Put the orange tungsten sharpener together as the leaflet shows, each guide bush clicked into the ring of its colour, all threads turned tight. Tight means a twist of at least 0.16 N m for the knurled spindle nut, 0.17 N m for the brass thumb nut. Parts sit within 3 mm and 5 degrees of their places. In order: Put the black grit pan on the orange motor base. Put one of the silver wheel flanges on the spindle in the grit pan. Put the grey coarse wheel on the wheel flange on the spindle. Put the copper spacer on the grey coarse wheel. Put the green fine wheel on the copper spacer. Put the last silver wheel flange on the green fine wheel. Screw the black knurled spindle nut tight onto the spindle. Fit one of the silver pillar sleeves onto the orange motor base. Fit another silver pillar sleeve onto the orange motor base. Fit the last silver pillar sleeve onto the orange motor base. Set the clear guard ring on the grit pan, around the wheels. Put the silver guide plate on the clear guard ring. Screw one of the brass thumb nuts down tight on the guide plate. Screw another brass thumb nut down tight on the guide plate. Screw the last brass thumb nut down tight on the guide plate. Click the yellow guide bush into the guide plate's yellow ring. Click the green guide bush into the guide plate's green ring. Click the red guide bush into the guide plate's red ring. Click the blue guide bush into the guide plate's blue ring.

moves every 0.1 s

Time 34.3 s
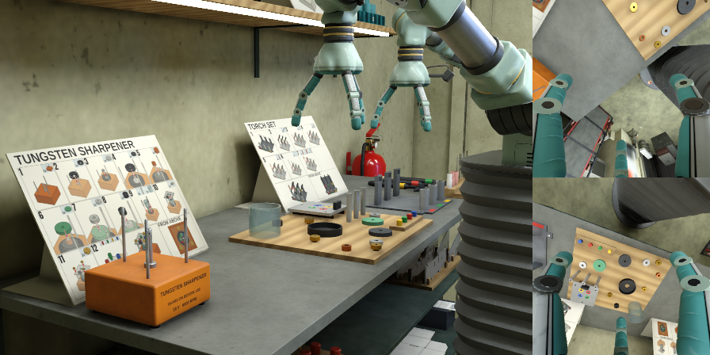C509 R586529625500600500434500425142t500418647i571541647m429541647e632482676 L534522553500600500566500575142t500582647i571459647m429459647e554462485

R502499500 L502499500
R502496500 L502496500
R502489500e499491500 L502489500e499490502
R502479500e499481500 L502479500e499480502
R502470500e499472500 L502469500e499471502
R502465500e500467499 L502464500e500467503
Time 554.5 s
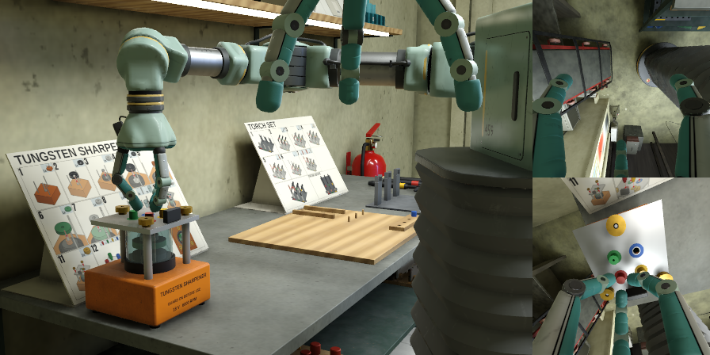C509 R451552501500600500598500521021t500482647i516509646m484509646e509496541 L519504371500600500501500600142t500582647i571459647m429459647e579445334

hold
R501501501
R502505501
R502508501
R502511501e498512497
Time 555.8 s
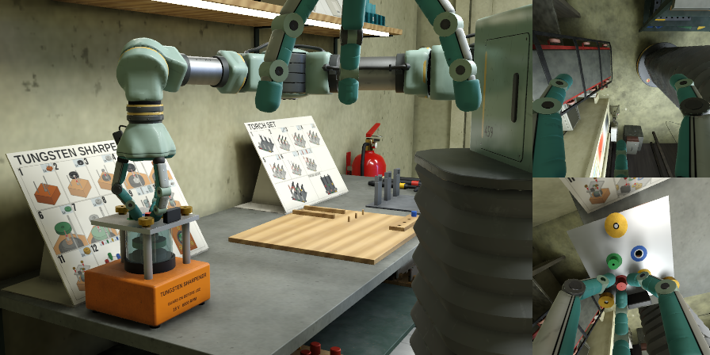C509 R450556501500600500598500521020t500482647i515508646m484509646e509499541 L519504371500600500501500600142t500582647i571459647m429459647e579446334

Rt500505500i496498500m504498500
Rt500505500i496498500m504498500
Rt500505500i496498500m504497500
Rt500501499i499499499m501499499
Rt500504497i495497497m505497497
Rt500506496i493496495m507496495
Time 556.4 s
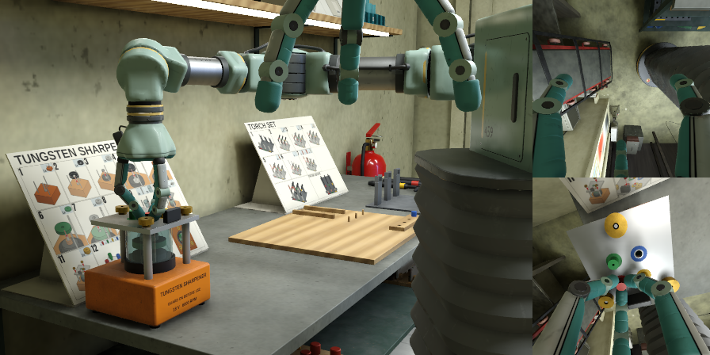C509 R450556501500600500598500521011t500487647i511506647m488507647e509499541 L519504372500600500501500600142t500582647i571459647m429459647e579446334

Ri493496496m507496496
R502497501
R502496501i494497497
R502495501
R502494501
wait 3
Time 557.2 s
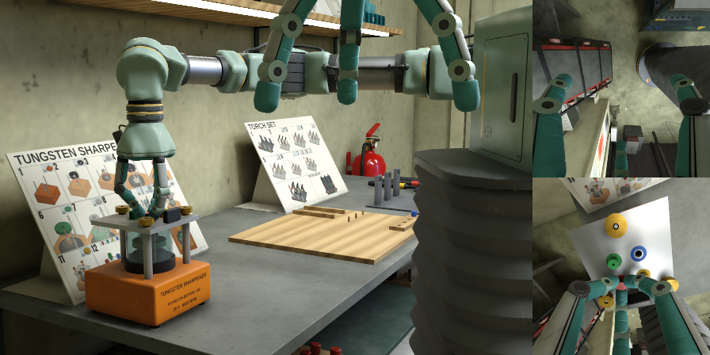C509 R450556501500600500598500521010t500488646i511506646m488507646e509499541 L519504372500600500501500600142t500582647i571459647m429459647e579446334

hold
hold
Rt500503499i497499499m504498499
Rt500499500i500501500m501500500
Rt500498500i501501500m499501500
Rt500497500i502501500m498501500
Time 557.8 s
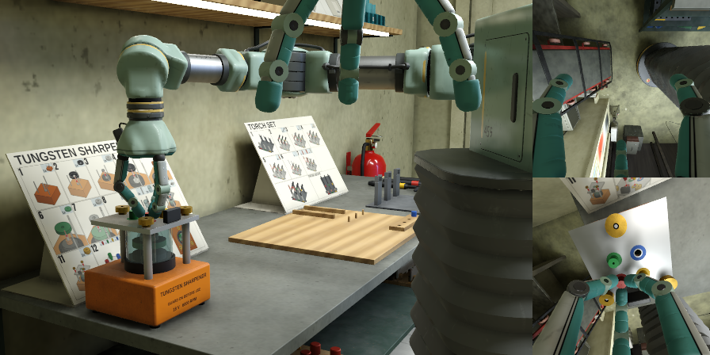C509 R451555501500600500598500521012t500486647i512507646m487508647e509498541 L519504372500600500501500600142t500582647i571459647m429459647e579446334

Rt500497500i503501500m497502500
Rt500497500m498501500
Ri502501500
Ri501501500
R502493502t500499500i501501500m499500500
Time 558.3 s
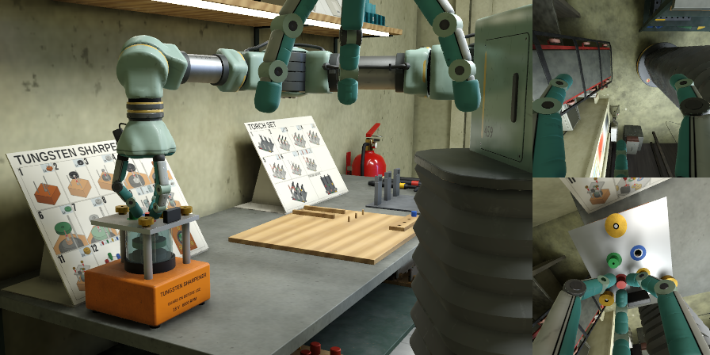C509 R450555501500600500598500521018t500483647i515508646m485509647e509498541 L519504372500600500501500600142t500582647i571459647m429459647e579446334

R504481503
R509472509500501500500t500498500i502501500m498501500
R516471517500502500500i502501500
R527480528500504500500
R537492540500505500500
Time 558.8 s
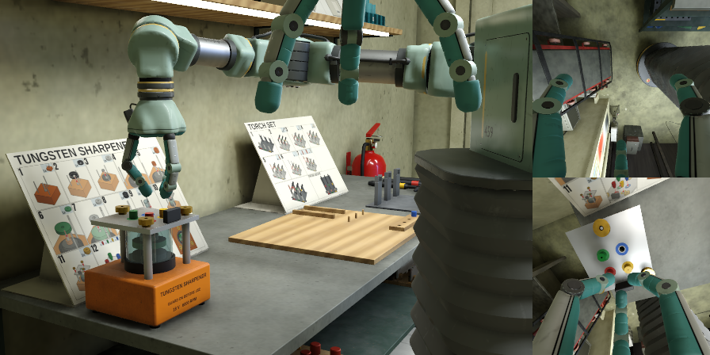C509 R456546507500600500598500518023t500481647i517509646m483510647e512493547 L519504371500600500501500600142t500582647i571459647m429459647e579446334

R546501549500506500500
R550507554500507500500
R552508555499507499500
R551508554499507499500
R551508554500507499500
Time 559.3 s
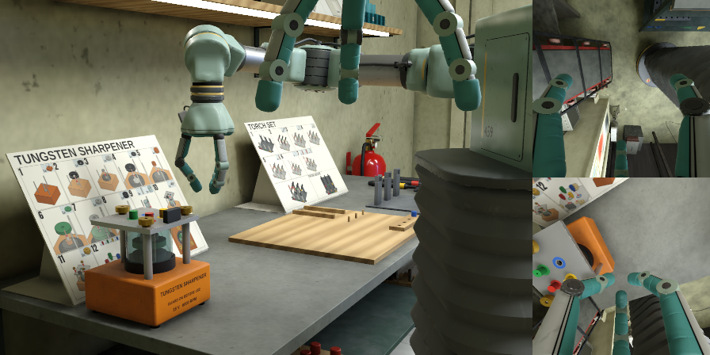C509 R475549528499600500600501509023t500481647i517509646m483510647e526496573 L519504372500600500501500600142t500582647i571459647m429459647e579446334

R551509554500507499500e548511550
R551509554500507499500e553511546
R551508554500507499500
R551508554500507500500
R551508554500507500500
